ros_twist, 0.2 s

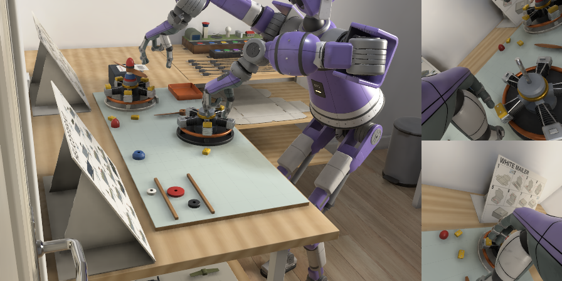R 583 -219 214, 0 0 -100, 50 -87 0, 66, tips 15 6 125, 23 88 126, 6 87 125, -10 40 66. L 534 31 118, 0 0 -100, -78 63 0, 20, tips 15 -22 124, 15 -71 126, 6 -44 74, -10 -40 66. Base. Camera 1420 1081 675, -58 -70 -43, -79 62 6

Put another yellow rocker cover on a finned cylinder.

right_twist: {linear: {x: 0.000, y: 0.000, z: 0.000}, angular: {x: 0.00, y: 0.00, z: 0.00}}
right_gripper: {position: 0.067}
right_thumb: {thumb_x: 0.000, thumb_y: 0.000, thumb_z: 0.000}
right_index: {index_x: 0.000, index_y: 0.000, index_z: 0.000}
right_middle: {middle_x: 0.000, middle_y: 0.000, middle_z: 0.000}
right_ring: {ring_x: 0.000, ring_y: 0.000, ring_z: 0.000}
left_twist: {linear: {x: 0.117, y: 0.062, z: -0.023}, angular: {x: 0.01, y: 0.00, z: -0.51}}
left_gripper: {position: 0.020}
left_thumb: {thumb_x: 0.000, thumb_y: 0.000, thumb_z: 0.000}
left_index: {index_x: 0.000, index_y: 0.000, index_z: 0.000}
left_middle: {middle_x: 0.000, middle_y: 0.000, middle_z: 0.000}
left_ring: {ring_x: 0.000, ring_y: 0.000, ring_z: 0.000}
cmd_vel: {linear: {x: 0.000, y: 0.000}, angular: {z: 0.00}}
